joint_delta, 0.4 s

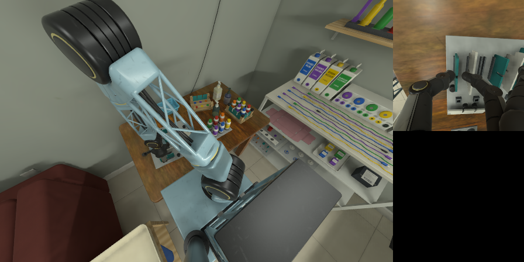R joints -31 35 -9 143 -34 -3 65, 444 143 102, 11 -2 -99, 99 -13 11, 14, tips 0 -20 176, 30 125 157, 0 18 178, -30 125 157. Torso joints 569. Camera 0 163 948, 47 -32 -82, -56 -83 0

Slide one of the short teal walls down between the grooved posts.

R498505497499501495499499t500500500i500499500m500500500r500499500
